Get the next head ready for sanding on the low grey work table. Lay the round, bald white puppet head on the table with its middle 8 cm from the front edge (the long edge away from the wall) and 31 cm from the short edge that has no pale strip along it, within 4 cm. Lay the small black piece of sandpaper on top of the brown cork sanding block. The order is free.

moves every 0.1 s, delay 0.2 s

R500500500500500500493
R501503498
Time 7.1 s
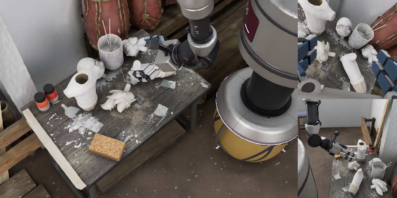C557 R493726430431561540537483591120e527606400

R502507496500501500481
R504512493500502500500
R504516491500503500477
R505519490499505500500
R505520490498506501480
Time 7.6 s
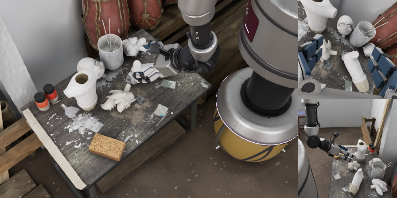C557 R495731428432561541539483590095e529610396

R505521490498507501500
R505521491497508501479
R503521492496509502500
R503521493496509502481
R503522493496509502500
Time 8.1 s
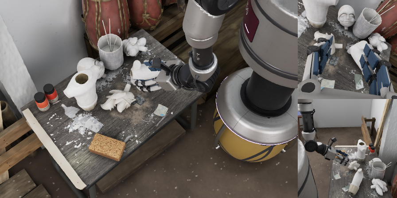C557 R497741423437561548552488585063e533620390

R502522493495510502479
R502522495495509502500
R500522497495508502492
R499522499496507502500
R497521501497506502500
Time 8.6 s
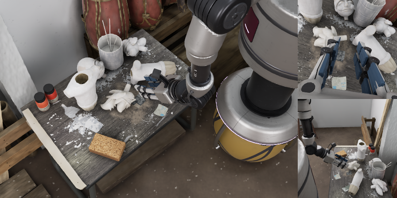C557 R498753421443563553565496576036e536630388

R498516502498504501500
R499508501
R500502500499500500500
hold
R500499500
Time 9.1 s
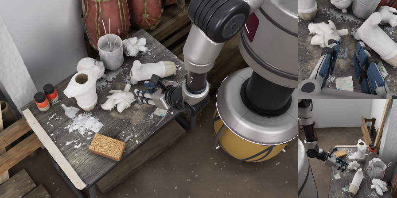C557 R497759421445564554570500571036e537636389

R499500500500500500490
R498504501
R497509503500500500480
R497511504
R496512504500499500485
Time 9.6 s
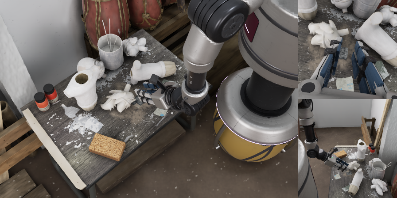C557 R496761422445564554570500571021e537638390

R496512504
R496514505500500500488
R496516505
R495518505
R496515504
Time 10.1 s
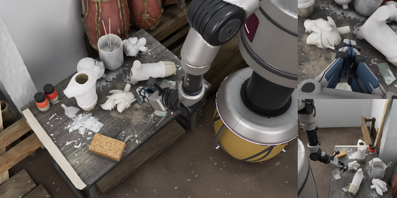C557 R494768424445564554570500571000e537645394

R497511503
hold
hold
hold
hold
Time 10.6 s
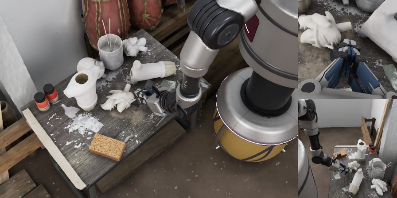C557 R493772425445564554570500572000e538650396

R504502493
R507502486
R510502482
R510502482
R510502483
R509502484499500500512
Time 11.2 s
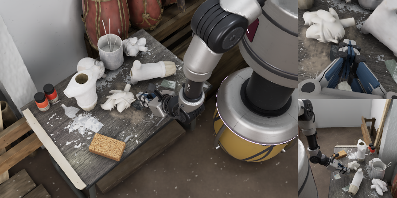C557 R496772420445563554570500572000e541651392

R506498490
R502494496500499499540
R496494499500497499540
R492496498500494500540
R492498498500492500538
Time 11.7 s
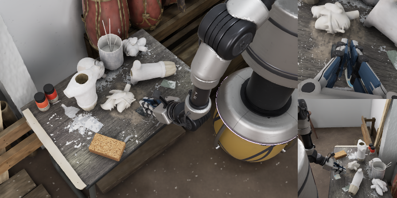C557 R498771415444564553569500572016e543649388

R492498498500492500500
R495499499500495500500
hold
hold
hold
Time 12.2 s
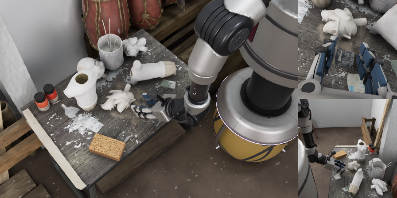C557 R495770414439564547561500579058e541648389

R500503500
R499505501
R500507501
R500506501500499500488
hold
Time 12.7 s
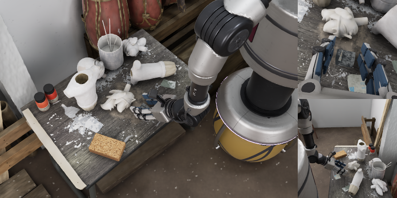C557 R495772414439564547561500579058e542649390

R500501499
R501501500499500499480
hold
R500502500
R499502499500500500500
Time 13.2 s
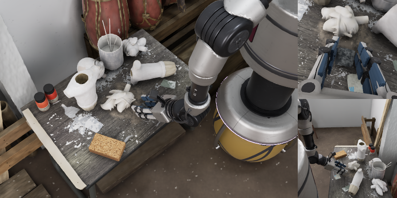C557 R495772414439564546560500580036e542649390

hold
hold
R500494499
R500485498
R500476495
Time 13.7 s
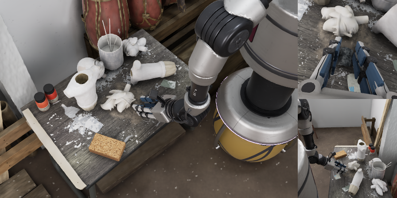C557 R495772414439564546560500580033e542649390

R501474493
R501476492
R502481493
R501489496
hold
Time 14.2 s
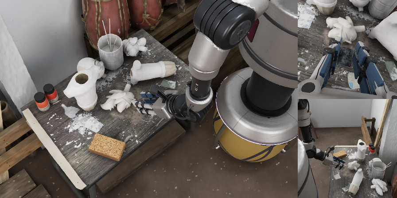C557 R495760411439564546560500580033e540637385

hold
R500500500
hold
R495498494500497500500
R486495484499493500500
R475492472499487500500
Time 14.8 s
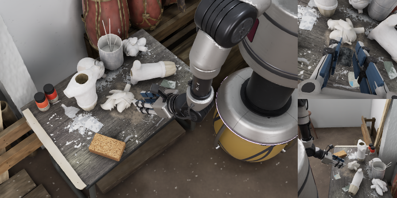C557 R495759410438564545559500581033e540635385

R468490464500480499500
R464491460501476499500
R462494457501474500500
R463500457501474502500
R464506459501477504500
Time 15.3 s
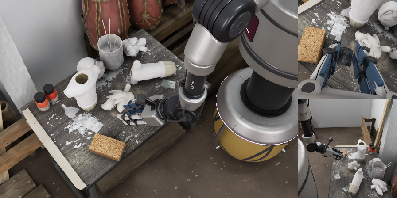C557 R479755392427565523529499596033e538632386

R470512466500483504500
R479518476499490504500
R488520486
R495518494
R498512497499499501500
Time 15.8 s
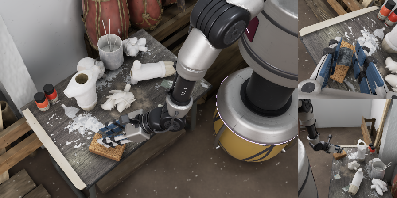C557 R466761377420560504504499600033e540645390

hold
hold
hold
hold
R500500500500500500529
hold
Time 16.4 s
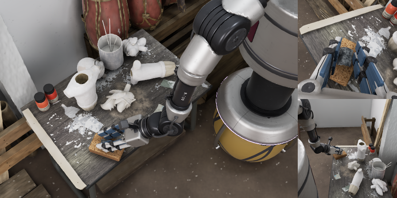C557 R465764376419559503503500600033e541649391

hold
hold
hold
hold
hold
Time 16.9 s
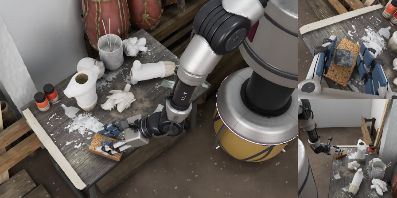C557 R465764376419559503503500600061e541649391

hold
R499499500
R500492500
R502484500
R507477500
R511476500
R511479499
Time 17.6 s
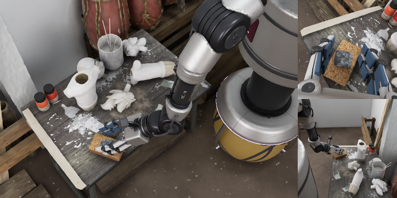C557 R466760376419559503503500600062e539642389

R508485499
R504492500
hold
R501501500
hold
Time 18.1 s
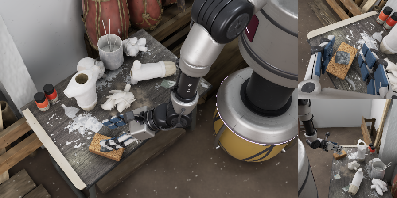C557 R470751376419559503503500600062e538634387

hold
R501490512504499495500
R502481525509499490500
R503476539513497485500
R507480548515495481511
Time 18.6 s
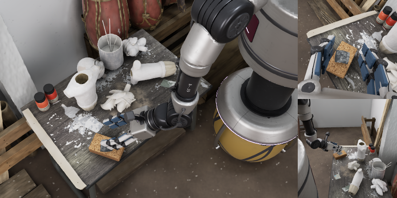C557 R470749379422562505503496600062e535627388

R508482555514493479500
R509485557513492478521
R508488558510490478500
R506490558507489478520
R502493558503488480500
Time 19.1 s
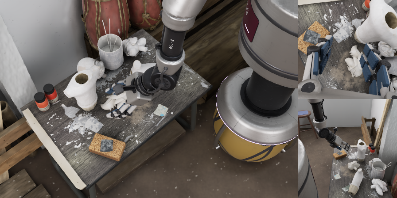C557 R474740404446583514486474596077e525605405

R496496557499487483517
R489500556496486487500
R483502554494486491517
R478506549494487496500
R474507542494489500500
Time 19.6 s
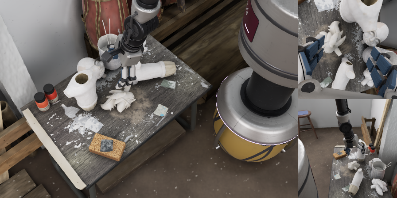C557 R471738433469595505457482588106e519600435

R469511535495491504500
R463515531497492507500
R465519522499494506500
R472519512500498505500
R483514503500500503500
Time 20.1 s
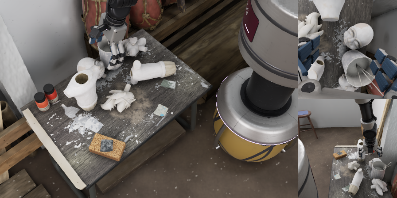C557 R457744452467594491442487580113e519614452

hold
hold
R499500499
hold
hold
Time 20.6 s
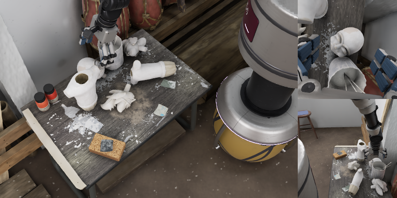C557 R451748454465593491441486580113e519620453

R496510499
R492519498499500501500
R490527496
R488526496499500502500
R490524496500500502500
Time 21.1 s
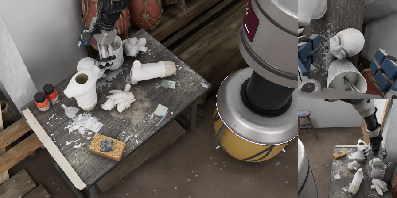C557 R449753453464593490441486580113e520630452

R491520498
R492516499
R493513500
R494510500
R496508500
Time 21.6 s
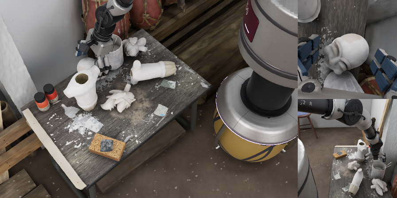C557 R444764452463592490441485580113e525647451

R498505500
hold
hold
R500500500500500500471
hold
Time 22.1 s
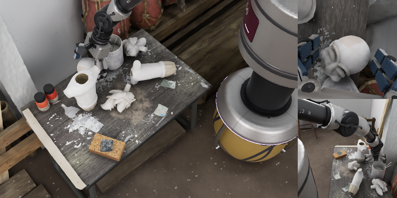C557 R443767452463592490442485580113e528653450

hold
hold
hold
hold
hold
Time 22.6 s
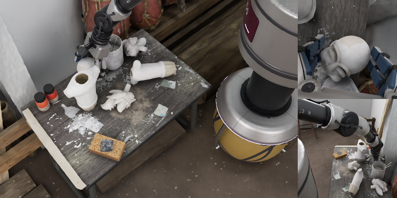C557 R443767452463592490442485580098e528653450

R500501500
hold
hold
R503495498
R507488496
R511481492500501498500
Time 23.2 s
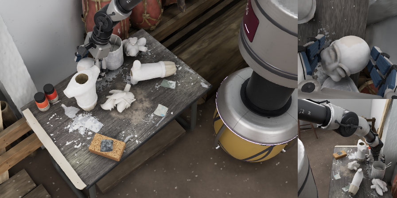C557 R443766452463592490442485580098e527651450

R516479488500501496500
R518481485500501495500
R518485484500501495500
R512492489
hold
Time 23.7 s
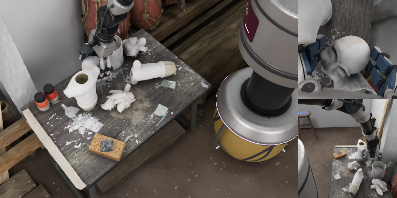C557 R451757446467594491442488581098e520630447

hold
hold
R511494491500501498500
R524489482500503495500
R537484478502508495500
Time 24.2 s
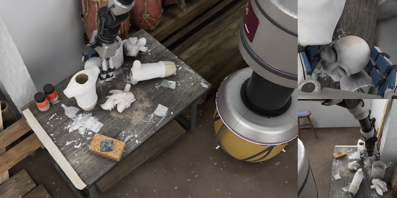C557 R453756444469595491443489581098e519627446

R543484480503512495500
R535486482503511497500
R522490484502509500500
R515493485501507502500
R513493485501507503500
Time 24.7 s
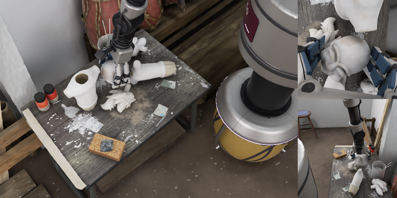C557 R469749434473596499456489589098e518611436

R515491479501506504500
R521491466500505505500
R526495457500504505500
R531507455500503504500
R529520460499502504500
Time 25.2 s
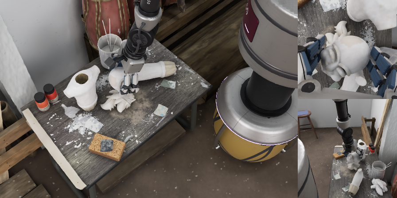C557 R479746420466594503467485593098e520606422

R526532464498501503500
R520537472498500502500
R512535482
R505529491
R501520496
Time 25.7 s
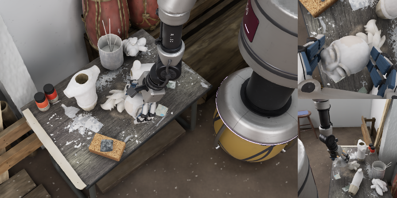C557 R490761404461592502469485594098e525620406

R501512499
hold
hold
hold
R500501500500500501518
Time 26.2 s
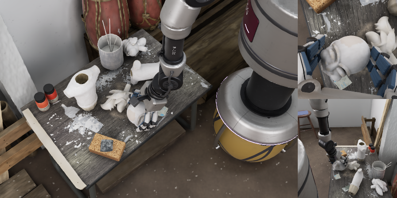C557 R491767402461592502469485594098e525626405

hold
hold
hold
hold
hold
R502494500
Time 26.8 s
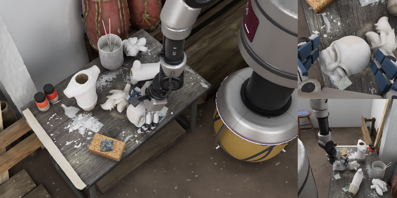C557 R491767402461592502469485594116e526626405

R506483500
R510472499
R514464499
R515459499
R514458499
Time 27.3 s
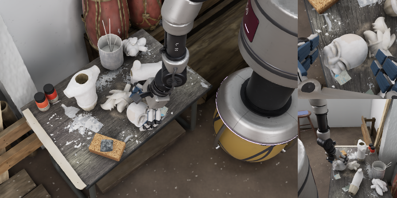C557 R494759402461592502469485594116e525616403

R512462500
R509470500
R506481500
R503491500
hold
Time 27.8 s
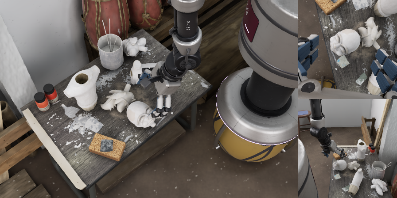C557 R500740402460592502469485594116e527598402

hold
hold
hold
hold
hold
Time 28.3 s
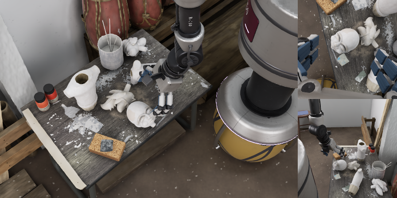C557 R501739402461592502469485594116e528597402

hold
hold
hold
hold
hold
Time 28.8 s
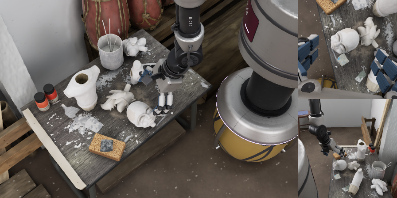C557 R501739402461592502469485594116e528598402

done
